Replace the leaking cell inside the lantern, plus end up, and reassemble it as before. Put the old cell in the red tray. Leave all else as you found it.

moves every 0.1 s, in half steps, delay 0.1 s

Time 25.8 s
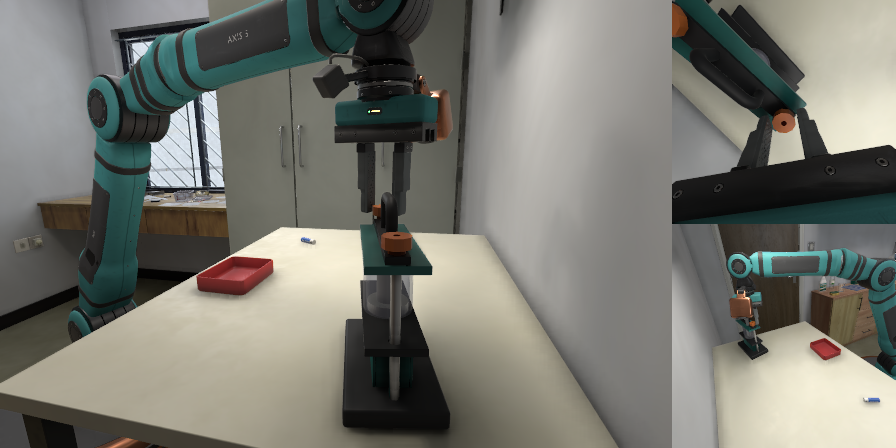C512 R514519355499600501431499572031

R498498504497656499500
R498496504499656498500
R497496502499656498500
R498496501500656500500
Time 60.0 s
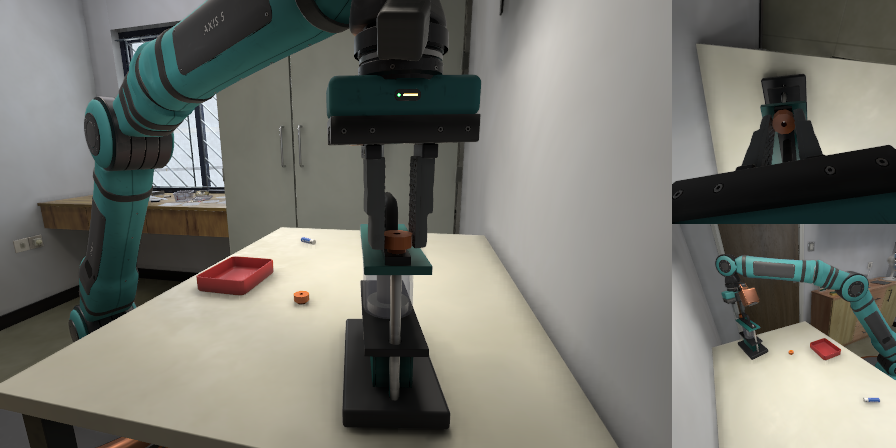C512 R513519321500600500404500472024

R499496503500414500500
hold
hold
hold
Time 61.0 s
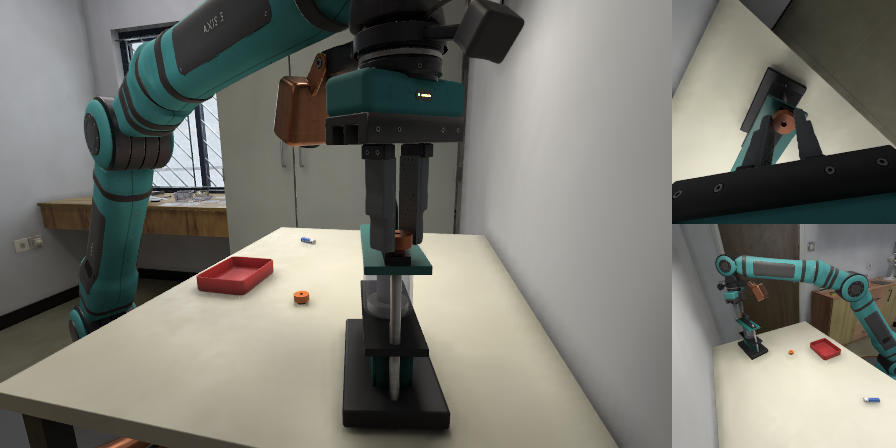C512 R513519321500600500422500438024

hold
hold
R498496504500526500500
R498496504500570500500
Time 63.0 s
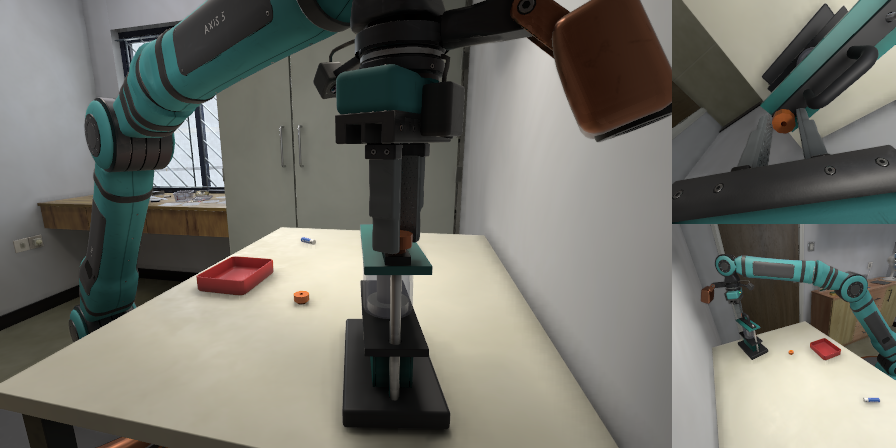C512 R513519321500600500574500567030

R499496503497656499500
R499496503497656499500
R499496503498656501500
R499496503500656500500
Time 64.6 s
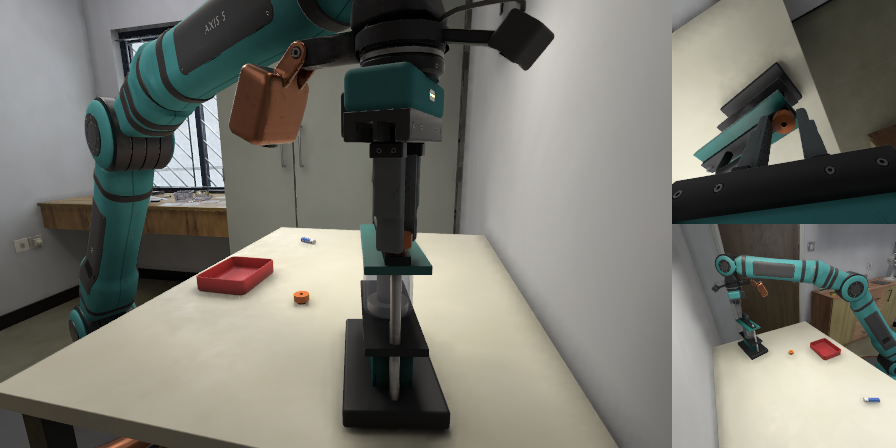C512 R513519321500600500454500411030

R498498504500500500500
hold
R498498504500500500486
R499496503
R499496503
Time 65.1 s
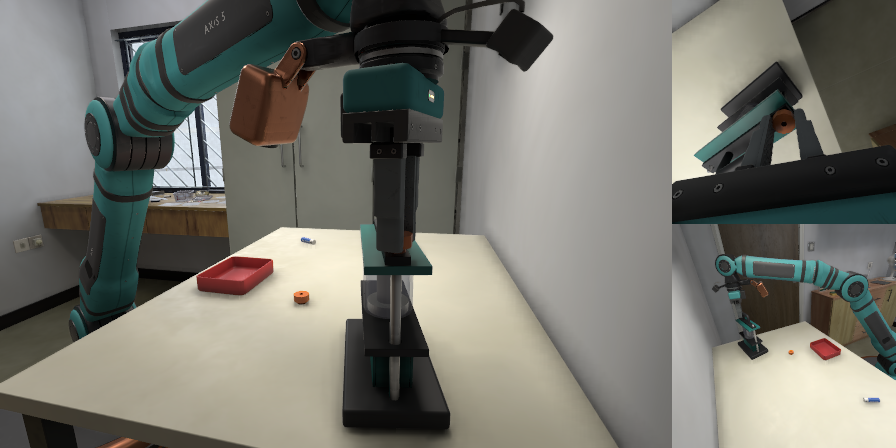C512 R513519321500600500454500411025

hold
R499496503500476500500
R499496503500430500500
R499496503500388500500
R499496503500360500500
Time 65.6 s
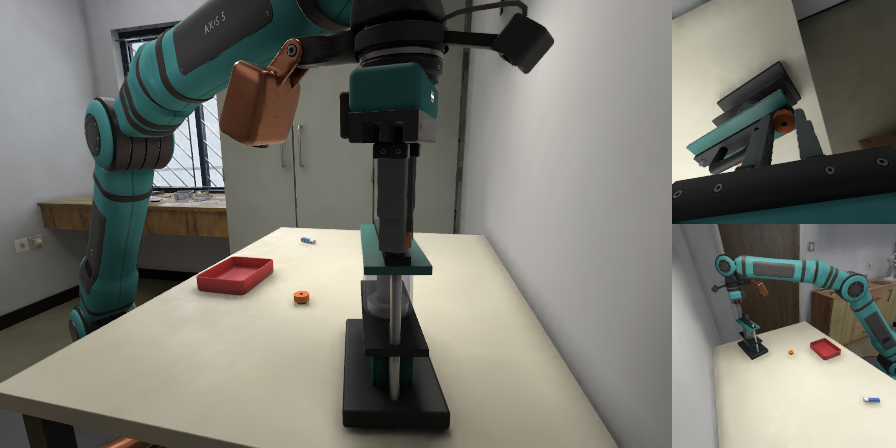C512 R513519321500600500480500402025

R499496503500350500500
R499496503500346500500
R499496503500344500500
R499496503500344500500
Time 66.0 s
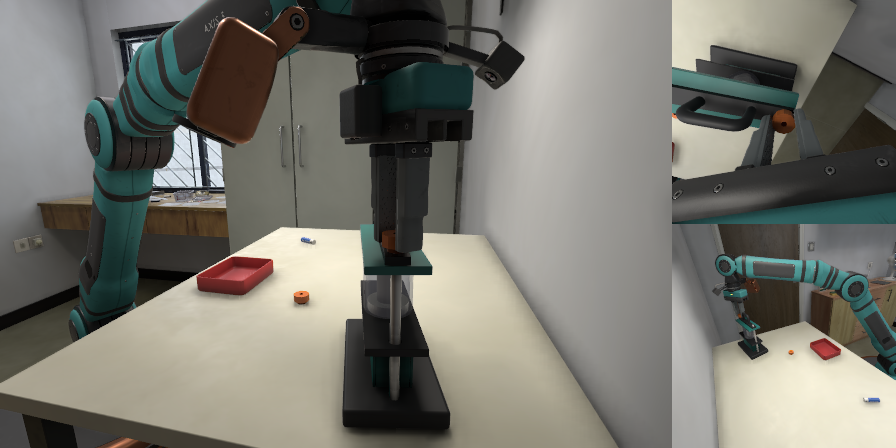C512 R513519321500600500557500418025

R499496503500344500500
R499496503500344500500
R499496503501344502500
R499496503501344502500
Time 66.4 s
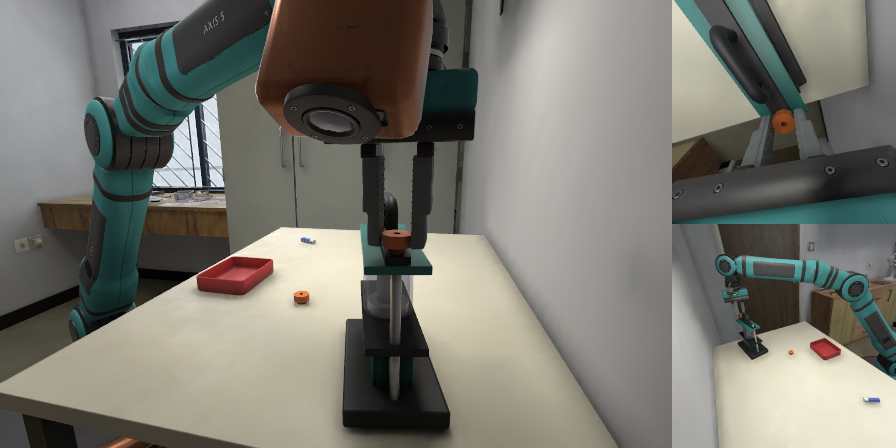C512 R513519321500600500599500487025

R499496503500344500500
R499496503500344500500
R499496503500344500500
R499496503500344500500
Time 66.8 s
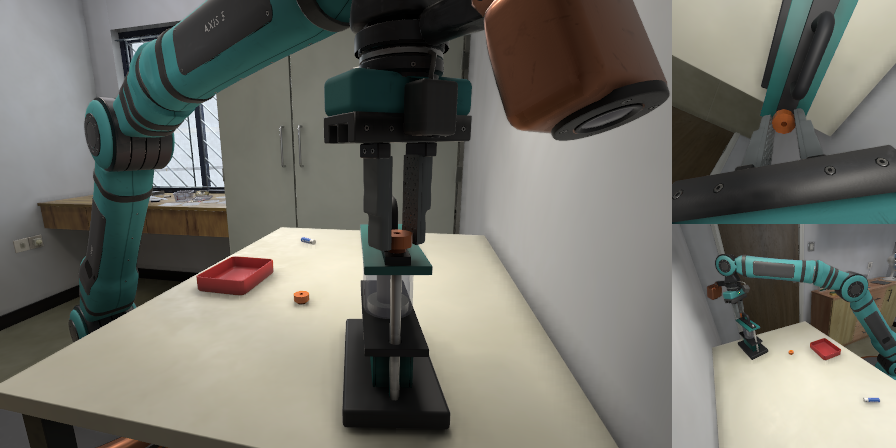C512 R513519321500600500576500565025

R499496503500344500500
R499496503500344500500
R499496503500344500500
R499496503500344500500
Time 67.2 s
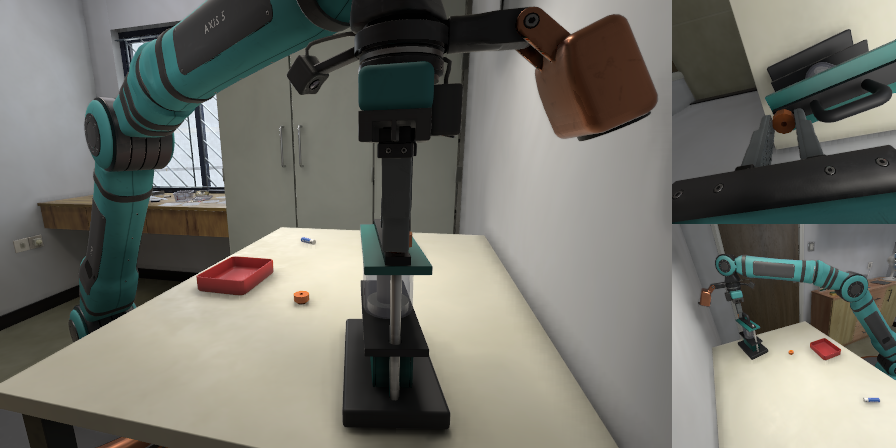C512 R513519321500600500503500600025

R499496503500344500500
R499496503500344500500
R499496503500344500500
R499496503500344500500
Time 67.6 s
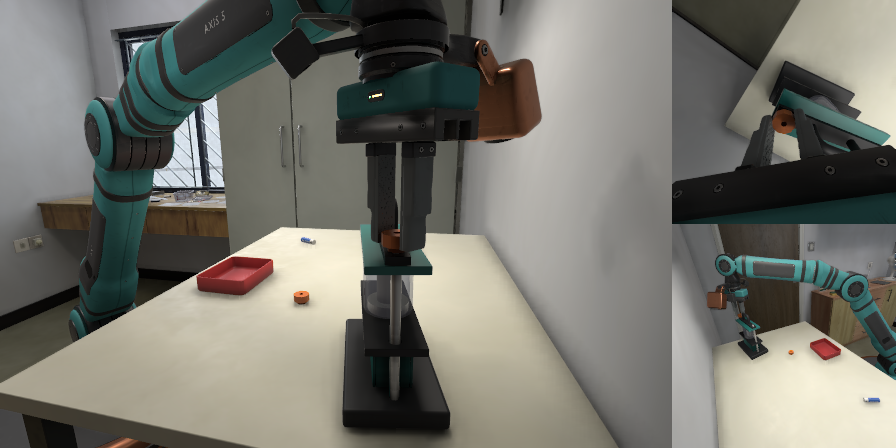C512 R513519321500600500427500569025

R499496503500344500500
R499494503500344500500
R499494503500344500500
R499494503500344500500
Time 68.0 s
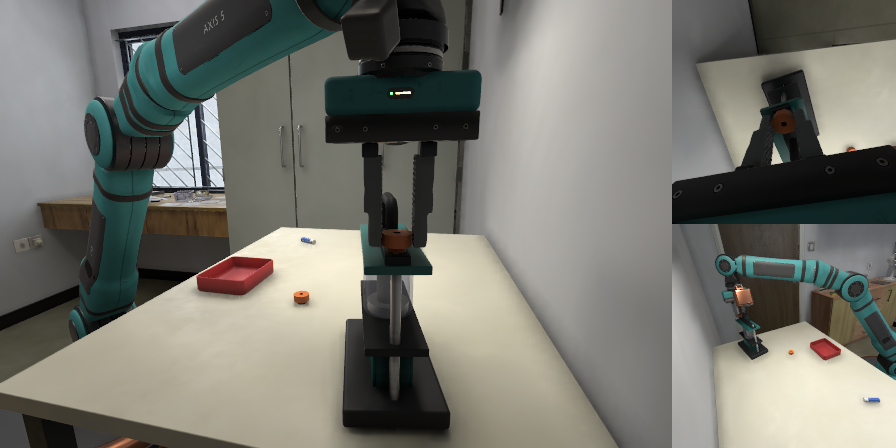C512 R513519321500600500400500492025

R499494503500370500500
R499496503500414500500
hold
hold
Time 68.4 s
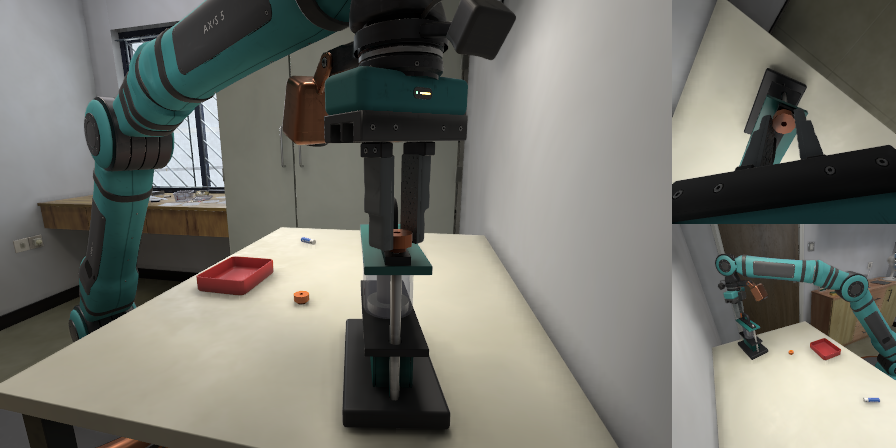C512 R513519321500600500420500440025

hold
R499496503500498500500
hold
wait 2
R499496503500500500510
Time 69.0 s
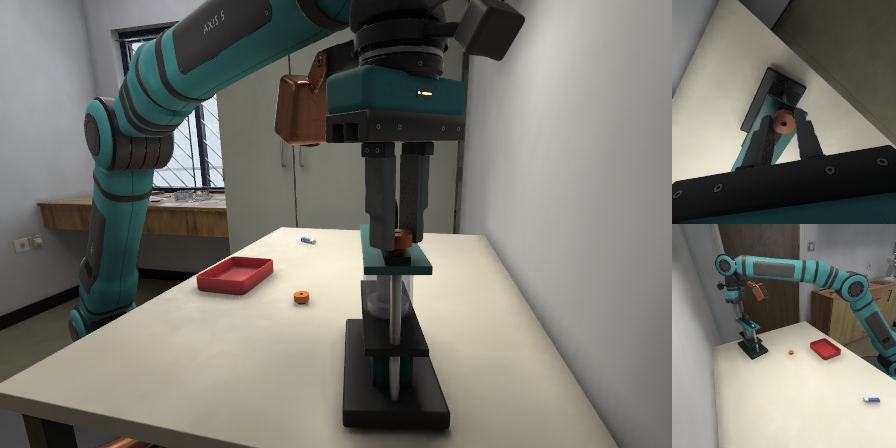C512 R513519321500600500421500438025

R499496503500500500506
hold
hold
R498496504500526500500
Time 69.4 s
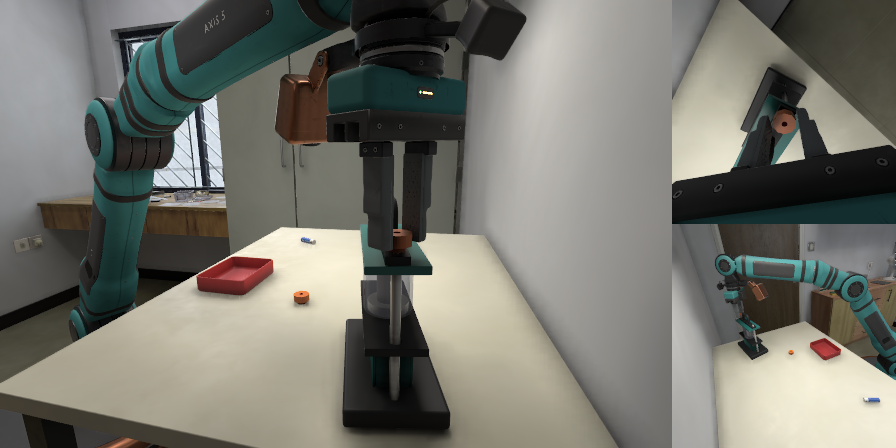C512 R513519321500600500421500438031

R498496504500570500500
R498496504500612500500
R499496503500640500500
R499496503500650500500
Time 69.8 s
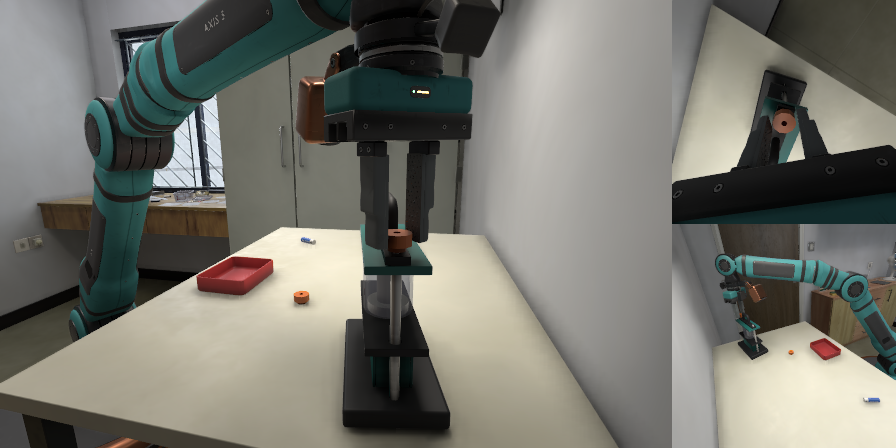C512 R513519321500600500405500470031

R499498503500654500500
R499498503500656500500
R498496504499656498500
R498496501499656498500
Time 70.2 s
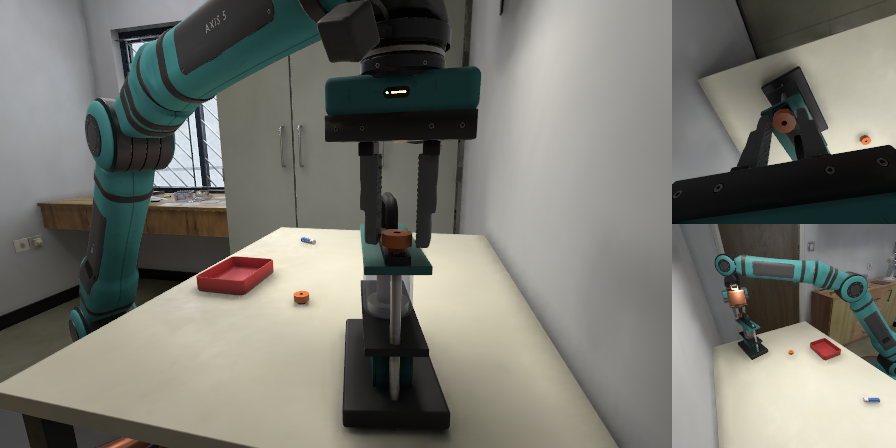C512 R513519321499600500409499540031

R497496502497656499500
R498496501500656500500
R499498503500656500500
R499498503499656498500
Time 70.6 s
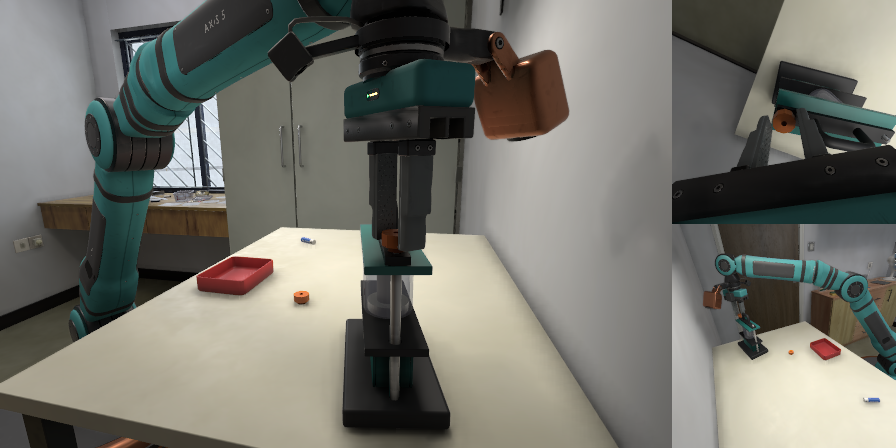C512 R513519321500600500479500598031

R498496504497656499500
R498496504497656499500
R499496503498656501500
R499498503500656500500
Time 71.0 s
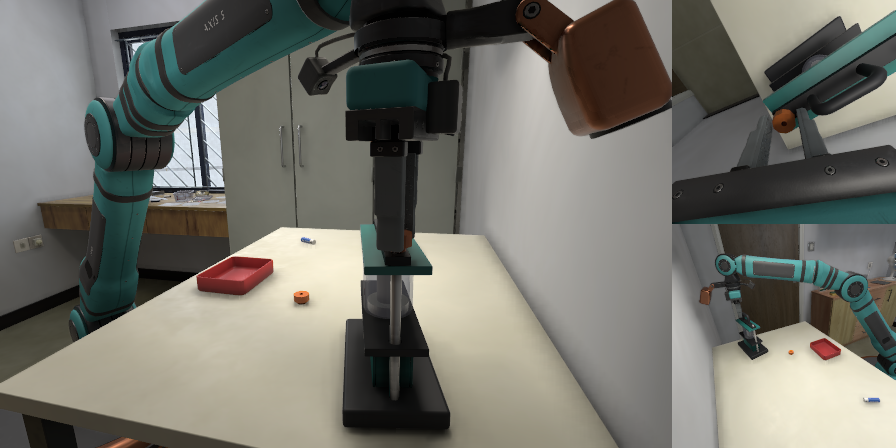C512 R513519321500600500559500581031

R499498503500656500500
R499496503500656500500
R498496504498656501500
R499496503498656501500
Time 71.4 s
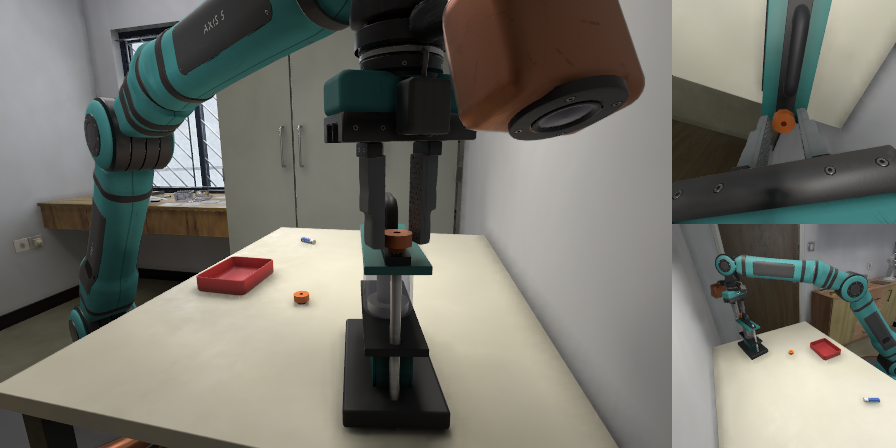C512 R513519321500600500599500511031

R499498503498656501500
R499496503500656500500
R499496503500656500500
R499496503500656500500
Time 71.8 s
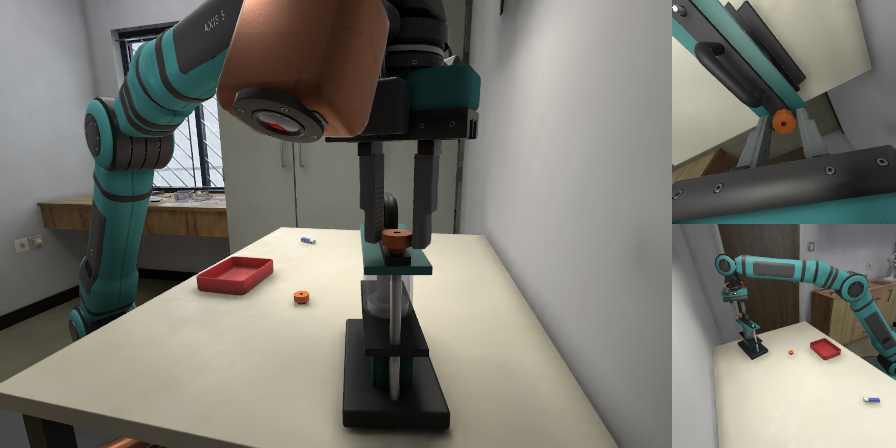C512 R513519321500600500574500433031

R499496503500656500500
R499498503500656500500
R498498504500656500500
R498498504500630500500
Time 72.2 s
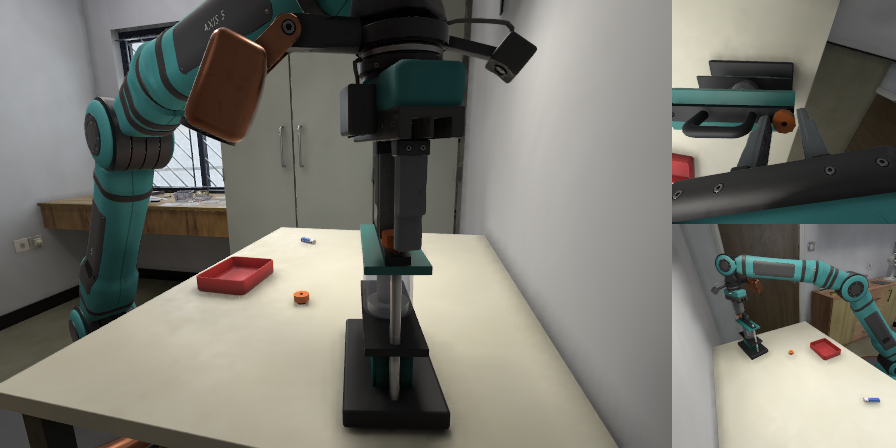C512 R513519321500600500511500401031

R499496503500586500500
hold
hold
hold
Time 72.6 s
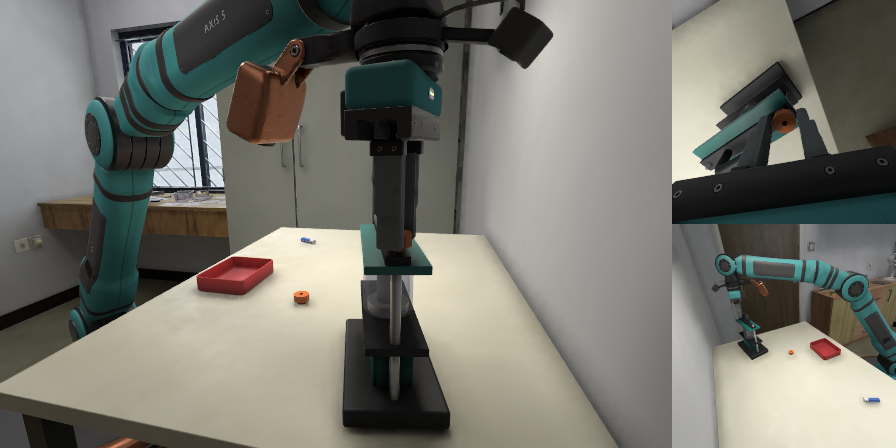C512 R513519321500600500455500411031

hold
R498498504500500500500
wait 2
R497498502
R498498501500500500485
hold
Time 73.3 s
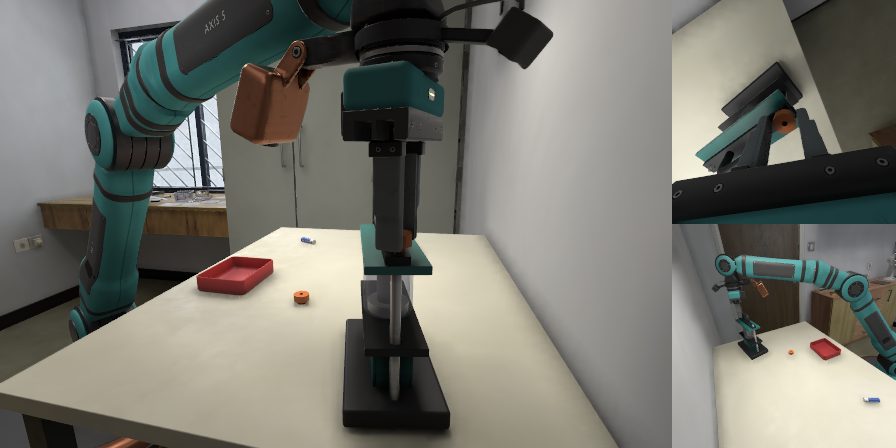C512 R513519321500600500454500411030

R499498503
hold
R499498503500476500500
R499498503500430500490
R499498503500388500500
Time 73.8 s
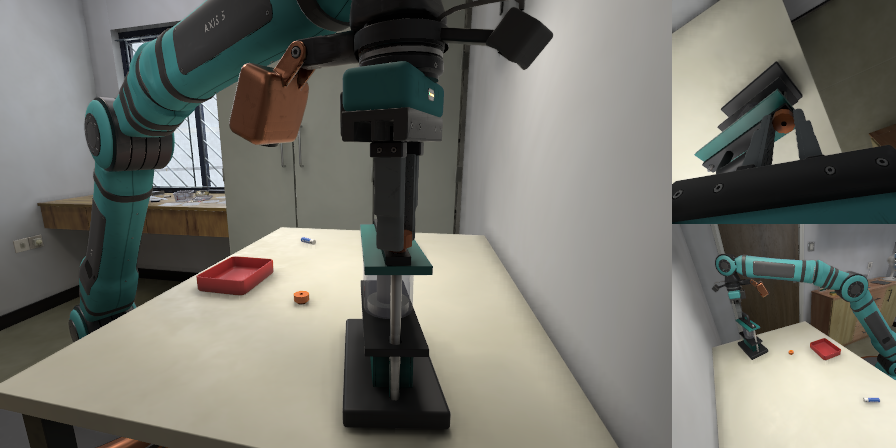C512 R513519321500600500458500409024

R499498503500360500500
R499498503500350500500
R499498503500346500500
R499498503500344500500
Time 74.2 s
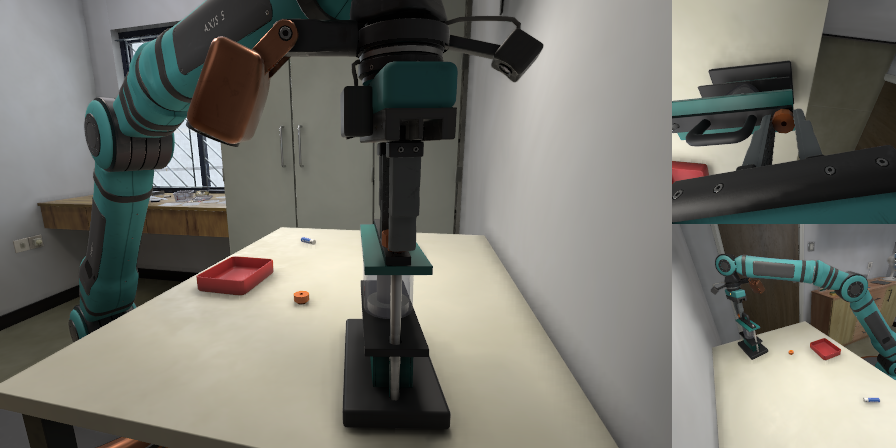C512 R513519321500600500529500404023

R499498503500344500500
R499498503500344500500
R498498504500344500500
R498498504500344500500
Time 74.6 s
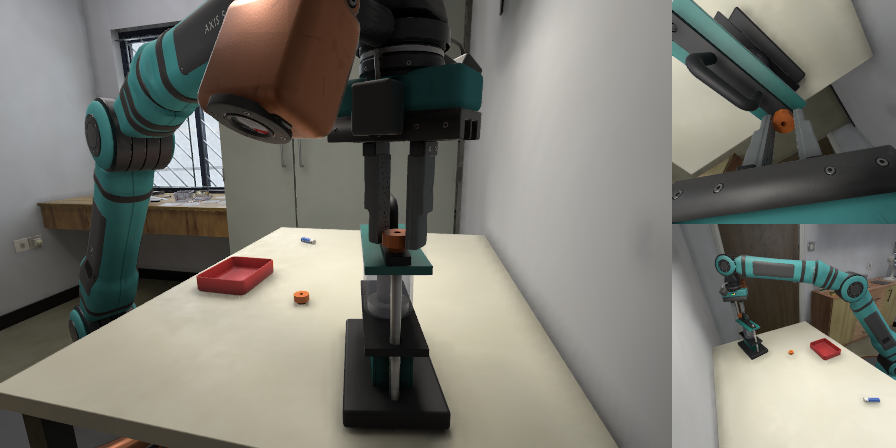C512 R513519321499600500590501457023

R498498504500344500500
R498498504502344499500
R498498504502344499500
R498496504502344499500
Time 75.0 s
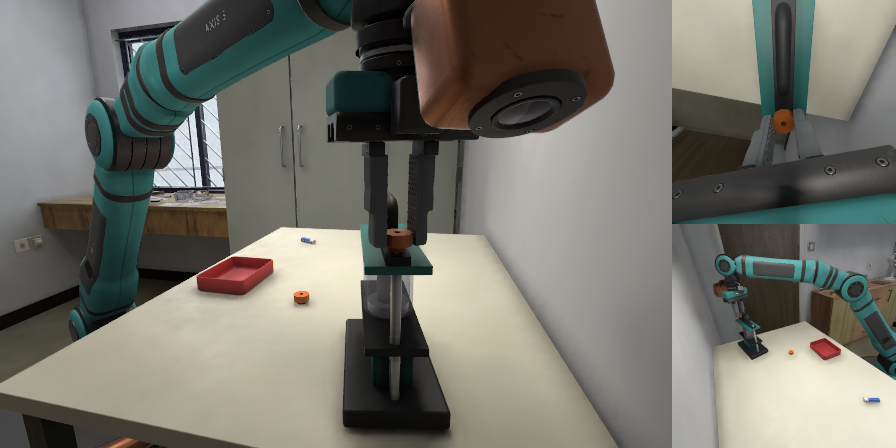C512 R513519321500600500592500538023

R498496504500344500500
R498496504501344502500
R498496504501344502500
R498496504501344502500
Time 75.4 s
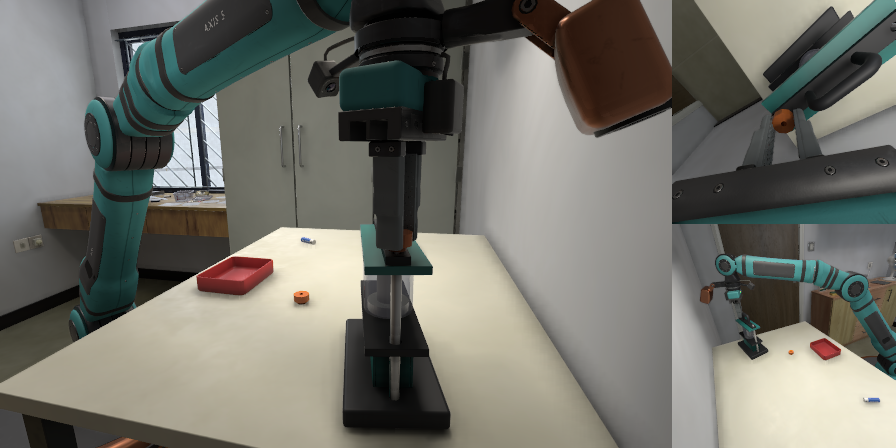C512 R513519321500600500533500594023

R498496504501344502500
R498496504501344502500
R498496504501344502500
R497496502501344502500
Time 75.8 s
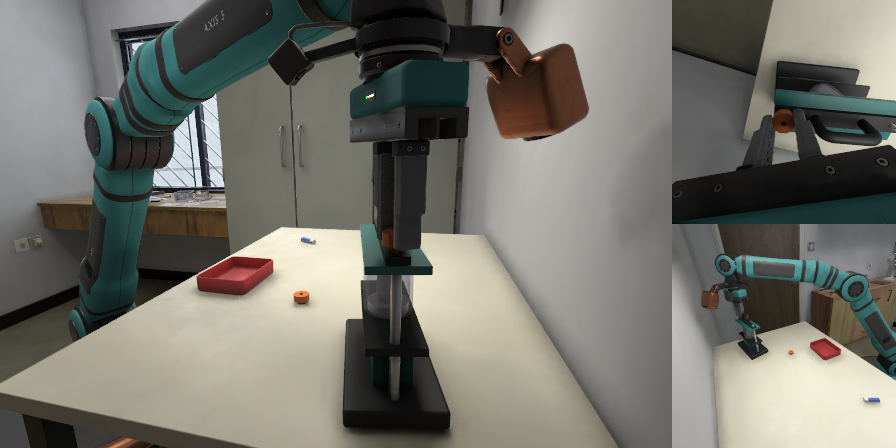C512 R513519321500600500452500588023

R497496502500344500500
R497496502500344500500
R497496502500344500500
R499496503498344501500
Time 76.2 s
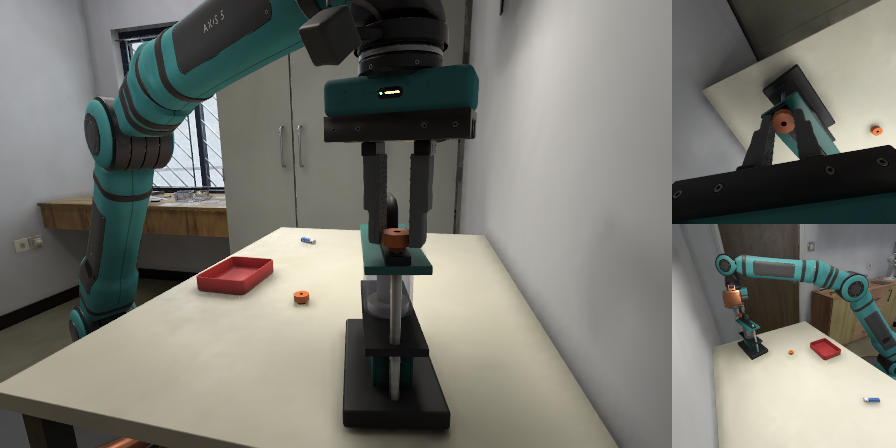C512 R513519321500600500403500524023

R499496503498344501500
R499496503498368501500
R499496503498414501500
R499496503498456501500
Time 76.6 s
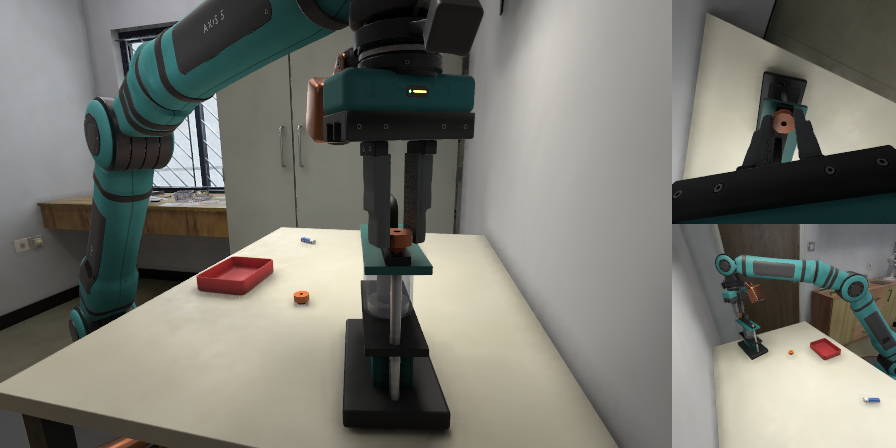C512 R513519321500600500415500448023

hold
hold
hold
R498496501500500500500
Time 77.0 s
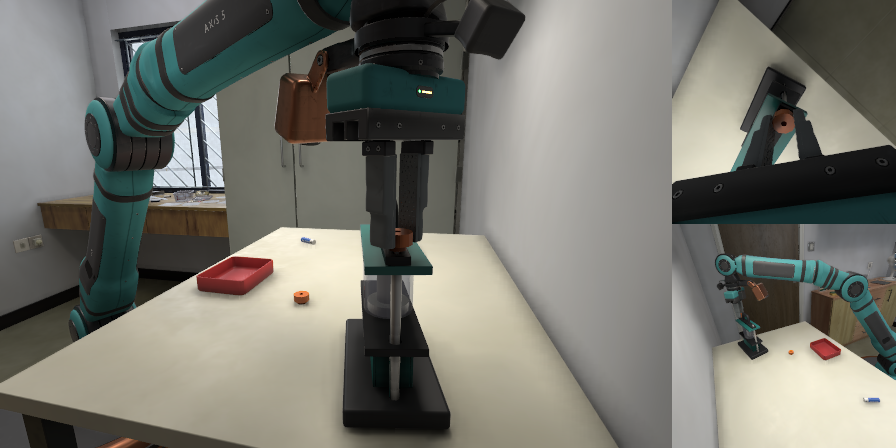C512 R513519321500600500421500438023

R498496501500500500510
R498496501500500500507
hold
hold
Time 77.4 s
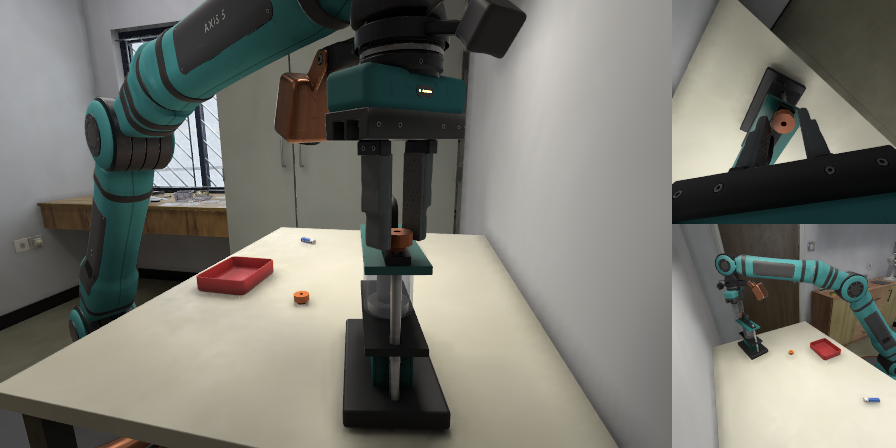C512 R513519321500600500422500438030

R498496504500526500500
R498496504500570500500
R498498504500612500500
R499498503499640498500
